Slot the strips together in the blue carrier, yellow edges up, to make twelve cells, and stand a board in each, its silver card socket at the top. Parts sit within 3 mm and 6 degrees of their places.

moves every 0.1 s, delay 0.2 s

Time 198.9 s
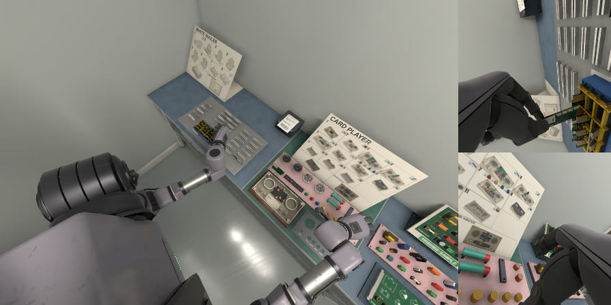C565 R623685258539592503588462526096t515488623i526605624m505606625r484606622l460602603e525652190 L483681363449546572418500442000t522461624i521446625m505464572r489467567l474468563e424653267

L500532500
L499528501
L500521501
L500513500
L500507500
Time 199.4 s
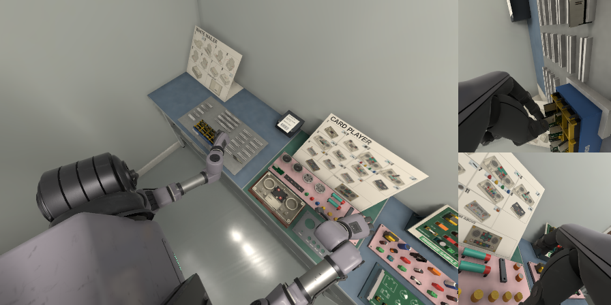C565 R623684258539592503588461526096t515488623i526605624m505606625r484606622l460602603e525652190 L483695363450547573418501443000t522461624i521446625m505464572r489467567l474468563e425653268

L500504500
hold
L500502500
L500502500
L499502499501500498500
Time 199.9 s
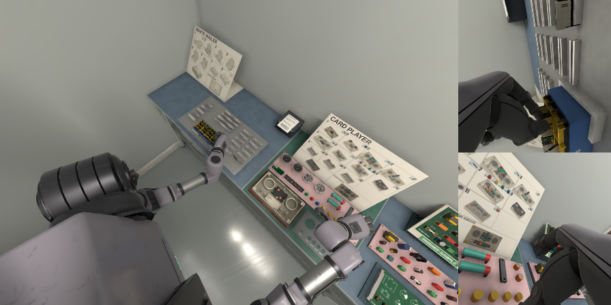C565 R623684258539592503588461526096t515488623i526605624m505606625r484606622l460602603e525652190 L483697363450547573418501443000t522461624i521446625m505464572r489467567l474468563e425653268

L498502498502500497500
hold
hold
hold
L499502499500500500500t501505501i500498500
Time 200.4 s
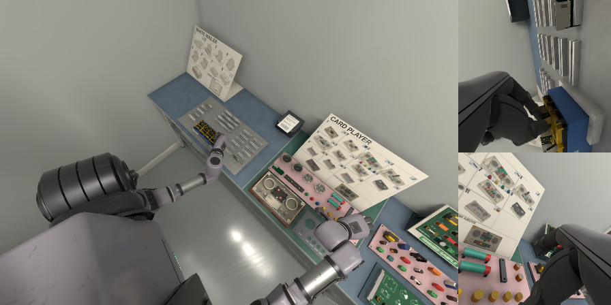C565 R623684258539592503588461526096t515488623i526605624m505606625r484606622l460602603e525652190 L483698363451547574418504443000t522461624i521446625m505464572r489467567l474468563e424653268

Lt502508502i500497500
Lt503510502i500496500
Lt502505501
Lt500499500i500500501
Lt498495499i500502500
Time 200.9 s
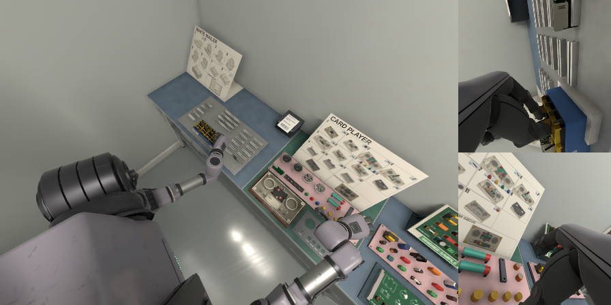C565 R623684258539592503588461526096t515488623i526605624m505606625r484606622l460602603e525652190 L483698363451547574418504443002t524470626i521442625m505464572r489467567l474468563e424653268

hold
Lt499497499
hold
Lt500499500
hold
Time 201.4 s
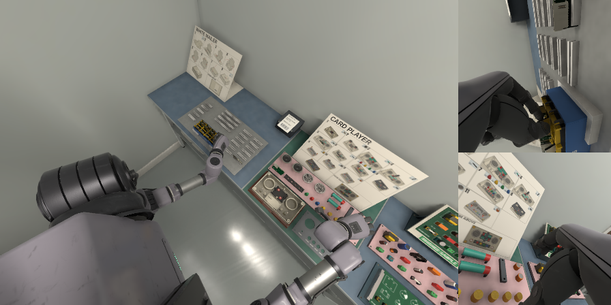C565 R623684258539592503588461526096t515488623i526605624m505606625r484606622l460602603e525652190 L483698363451547574418504443000t523465625i521444625m505464572r489467567l474468563e424653268

hold
L498496500505500495500
L496492500510500490500
L494492499513500487500
L496494500513501486500
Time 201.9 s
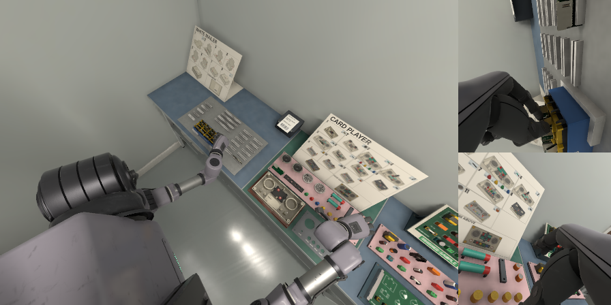C565 R623684258539592503588461526096t515488623i526605624m505606625r484606622l460602603e525652190 L482696363454545577419513443000t523465625i521444625m505464572r489467567l474468563e421652268

L500496503509501490500
L504498506504500496500
L506499506
L505500504
L502499502
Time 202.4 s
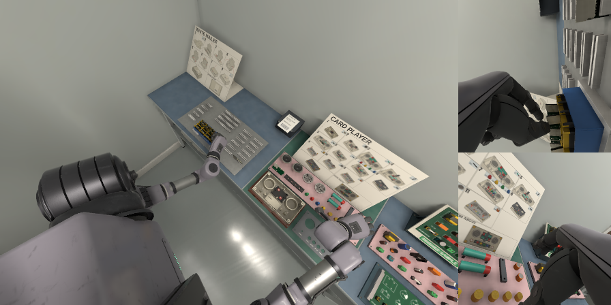C565 R623684258539592503588461526096t515488623i526605624m505606625r484606622l460602603e525652190 L483694365460540583422532447000t523465625i521444625m505464572r489467567l474468563e420651271

L500495501
L500489500
L500485499499500499500
L504486496493501495500
L508489493486501492500
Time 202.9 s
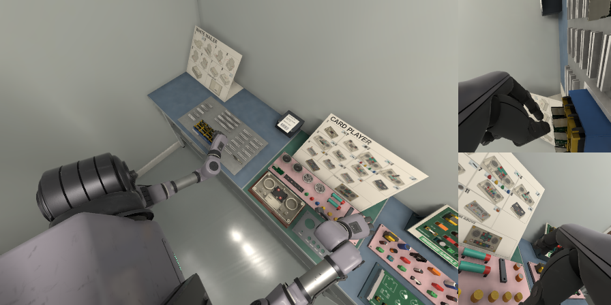C565 R623684258539592503588461526096t515488623i526605624m505606625r484606622l460602603e525652190 L483690365460541582422532446000t523465625i521444625m505464572r489467567l474468563e419651271

L511493490478501488500
L514496487472502485500
L516500485468502482500
L518504484465503480500
L520508485465503480500
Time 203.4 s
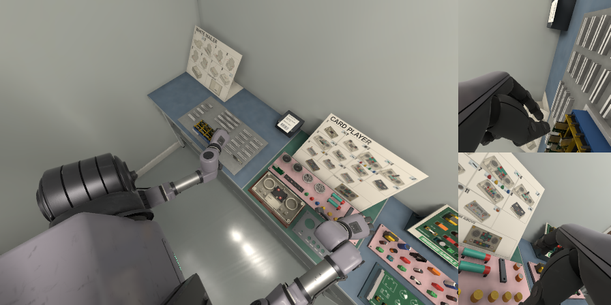C565 R623684258539592503588461526096t515488623i526605624m505606625r484606622l460602603e525652190 L490689359476578559427525437000t523465625i521444625m505464572r489467567l474468563e418651268

L520511484464503480500
L519514484465503481500
L517516486466503482500
L515518488469502483500
L512519491474501486500
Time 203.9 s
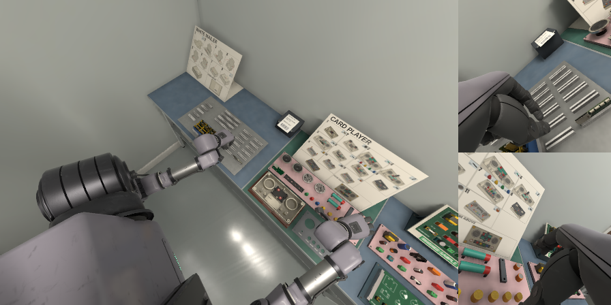C565 R623684258539592503588461526096t515488623i526605624m505606625r484606622l460602603e525652190 L501696348510599502429509430000t523465625i521444625m505464572r489467567l474468563e413647282

L508521493481500490500
L505521496488500493500
L503520498494500496500
L501519499
L500515500
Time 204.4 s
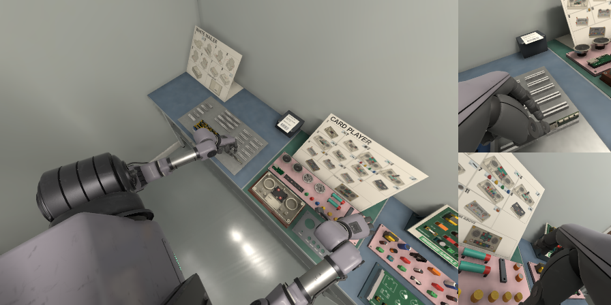C565 R623684258539592503588461526096t515488623i526605624m505606625r484606622l460602603e525652190 L506705344526593474428500430000t523465625i521444625m505464572r489467567l474468563e414646289

L500509500
L500504500
hold
hold
hold
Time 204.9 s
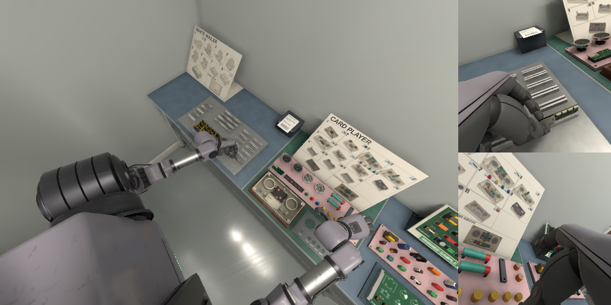C565 R623684258539592503588461526096t515488623i526605624m505606625r484606622l460602603e525652190 L506710344526593473429500430000t523465625i521444625m505464572r489467567l474468563e416647288

Lt500497500i500504499
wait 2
Lt500497499i500504498
Lt500495499i500505497
Lt500494498
Lt500493498i499506497
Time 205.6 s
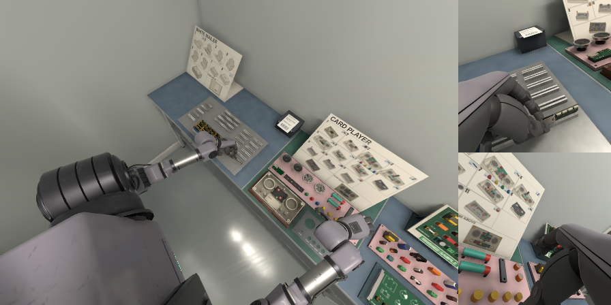C565 R623684258539592503588461526096t515488623i526605624m505606625r484606622l460602603e525652190 L506710344526593473429500430000t523463625i521447624m505464572r489467567l474468563e416647288

Lt500492497i499507497
Li499509497
hold
hold
L500493500
L499486501501500501500
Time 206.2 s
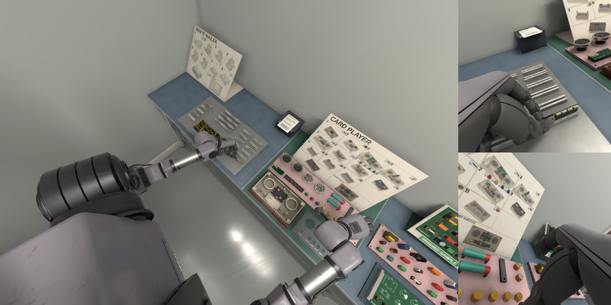C565 R623684258539592503588461526096t515488623i526605624m505606625r484606622l460602603e525652190 L506710344526593473429500430000t522463625i521448624m505464572r489467567l474468563e416647288

L495480502506501506500
L492478504512501511500
L489476505518502517500
L486476506523502521500
L483474508527502524500
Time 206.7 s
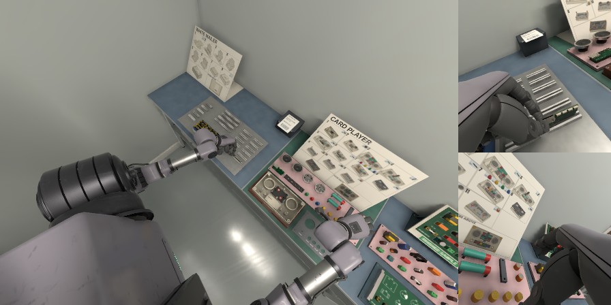C565 R623684258539592503588461526096t515488623i526605624m505606625r484606622l460602603e525652190 L503701346516597484428501431000t522463625i521448624m505464572r489467567l474468563e414647286

L482475509530502527500
L480476511531502529500
L480478511531502529500
L480481512531502528500
L482484512530502527500
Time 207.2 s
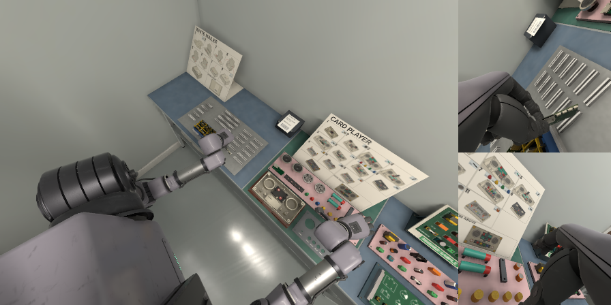C565 R623684258539592503588461526096t515488623i526605624m505606625r484606622l460602603e525652190 L492688352472590533425501434000t522463625i521448624m505464572r489467567l474468563e425653270

L484487511527502525500
L486490510523502522500
L489493508518502517500
L492495506513502512500
L496497503507501506500
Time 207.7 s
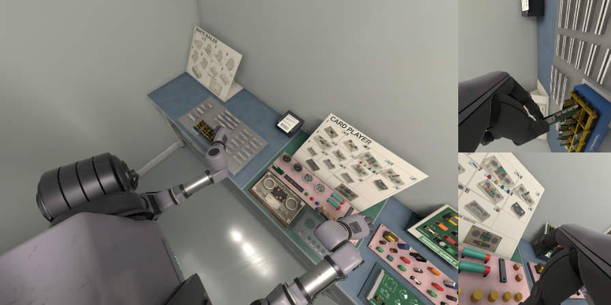C565 R623684258539592503588461526096t515488623i526605624m505606625r484606622l460602603e525652190 L482679359443548567423499436000t522463625i521448624m505464572r489467567l474468563e427654264

hold
hold
L500501500
L500502500500499500500
L500506501500493500500
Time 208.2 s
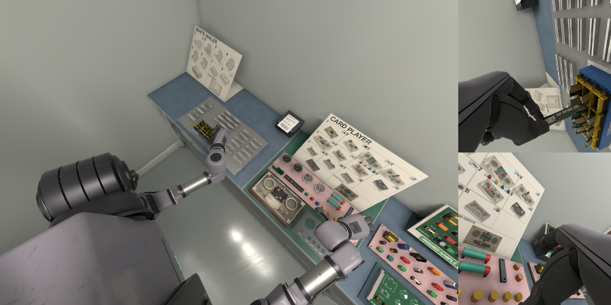C565 R623684258539592503588461526096t515488623i526605624m505606625r484606622l460602603e525652190 L481678360441537571423498437000t522463625i521448624m505464572r489467567l474468563e426653264

L501510501499489500500
L502513501499491500500
L501513501500496500500
L502510503
L505506505
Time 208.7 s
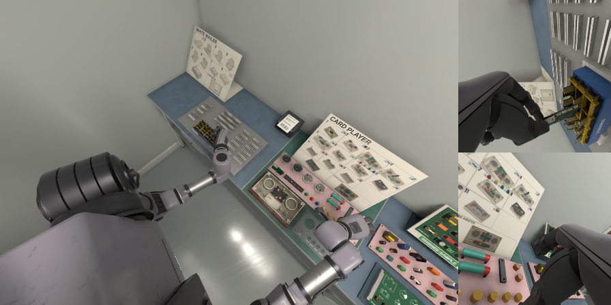C565 R623684258539592503588461526096t515488623i526605624m505606625r484606622l460602603e524652190 L481683361433538564430498428000t522463625i521448624m505464572r489467567l474468563e432655265

L507502507
L507500506
L505500505
L504500504
hold
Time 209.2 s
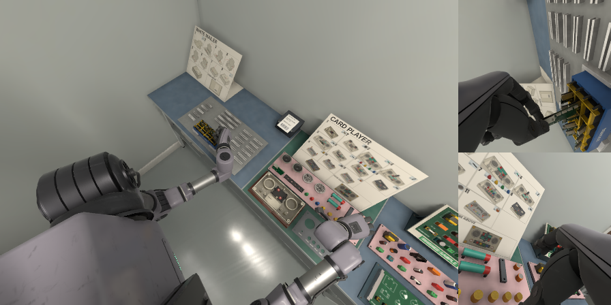C565 R623684258539592503588461526096t515488623i526605624m505606625r484606622l460602603e525652190 L483684363433537564431498428000t522463625i521448624m505464572r489467567l474468563e435655268

L501500501
hold
L499500499
L496499496
L493496493
L492491493
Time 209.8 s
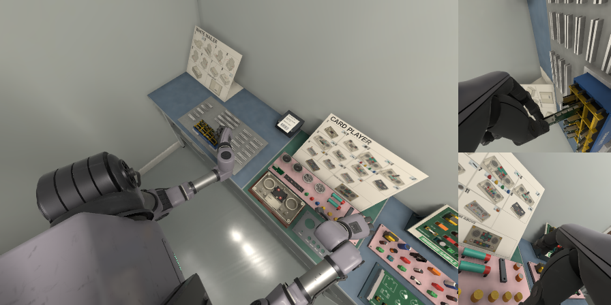C565 R623684258539592503588461526096t515488623i526605624m505606625r484606622l460602603e525652190 L484684364433538564430498428000t522463625i521448624m505464572r489467567l474468563e435655268

L493487494
L495487495500504500500
L497489496500508500500
L497494497500507500500
hold
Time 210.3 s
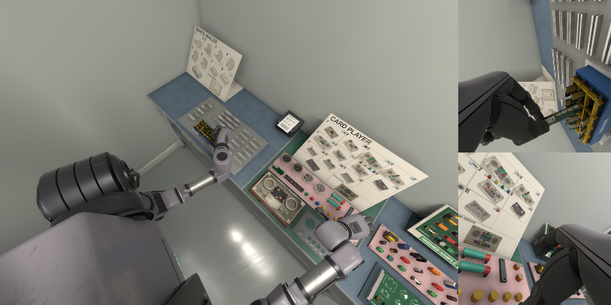C565 R623684258539592503588461526096t515488623i526605624m505606625r484606622l460602603e525652190 L481679361435538566428498431000t522463625i521448624m505464572r489467567l474468563e429654265

hold
L501500501
hold
hold
L500503499501499499500
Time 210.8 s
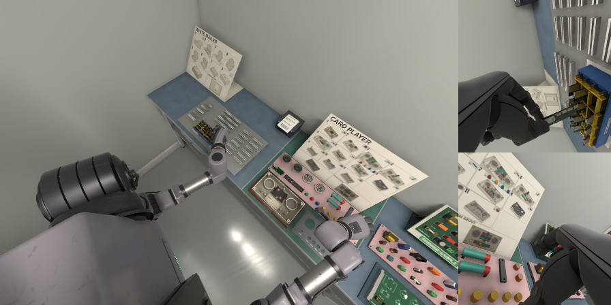C565 R623684258539592503588461526096t515488623i526605624m505606625r484606622l460602603e525652190 L480678360439538569425498434000t522463625i521448624m505464572r489467567l474468563e427654264

L499508498502498498500
L499516498502499498500
L499524499502499498500
L499530500
L500532501
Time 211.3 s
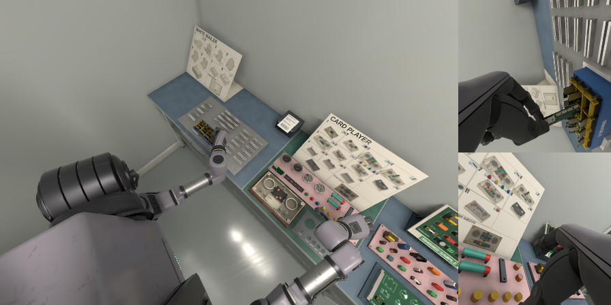C565 R623684258539592503588461526096t515488623i526605624m505606625r484606622l460602603e525652190 L480684360438537569426502433000t522463625i521448624m505464572r489467567l474468563e427654264

L500528501
L499521501
L499513500
L500507500
L501503500
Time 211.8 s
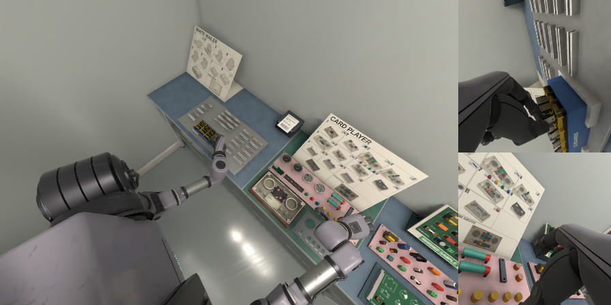C565 R623684258539592503588461526096t515488623i526605624m505606625r484606622l460602603e525652190 L480696360438537569426502433000t522463625i521448624m505464572r489467567l474468563e429654266

L500502500
L500502500
L499503500
L499502499501500499500
L498502498502500497500t501498500i500499500
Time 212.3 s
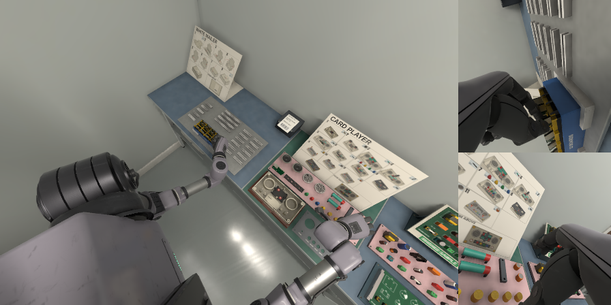C565 R623684258539592503588461526096t515488623i526605624m505606625r484606622l460602603e525652190 L480698360438537569426502433000t522463625i521448624m505464572r489467567l474468563e430654266

hold
Lt502496500
Lt502494499i500502499
Lt502493499i500504499
Lt502499499i500499499
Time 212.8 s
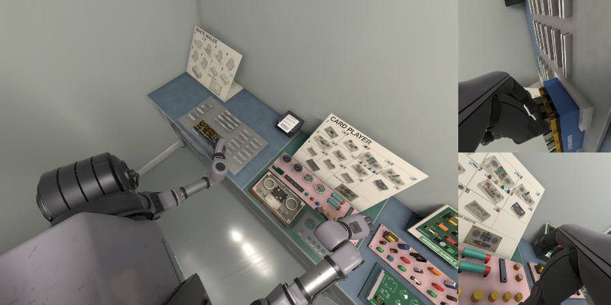C565 R623684258539592503588461526096t515488623i526605624m505606625r484606622l460602603e525652190 L480698360439538570426506433000t523462625i521446625m505464572r489467567l474468563e429654266

Lt501502499i500497499
Lt501505499i501493500
Lt499507499
Lt499505500i500497501
Lt499500501i500502501
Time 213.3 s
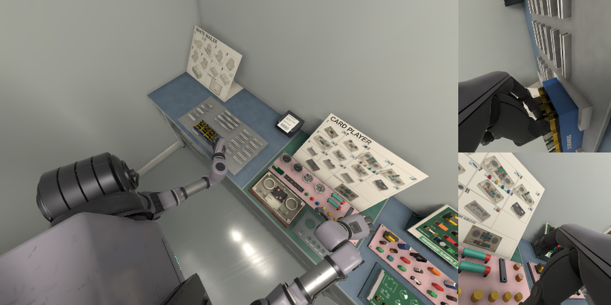C565 R623684258539592503588461526096t515488623i526605624m505606625r484606622l460602603e525652190 L479698360439538570426506433000t524466625i522440624m505464572r489467567l474468563e429654266

Lt499497501i500504501
hold
hold
hold
hold
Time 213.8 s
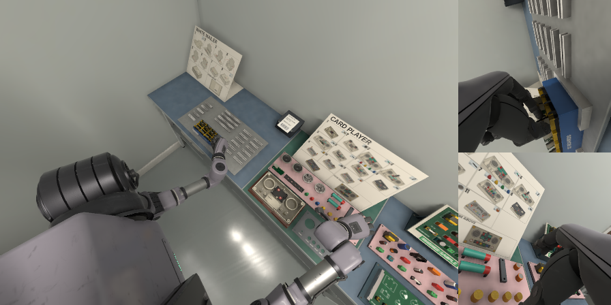C565 R623684258539592503588461526096t515488623i526605624m505606625r484606622l460602603e525652190 L479698360439538570426506433000t522465625i521443626m505464572r489467567l474468563e429654266

L500499500
L499497500
L499494499
L499491499
L500487499
L500482500
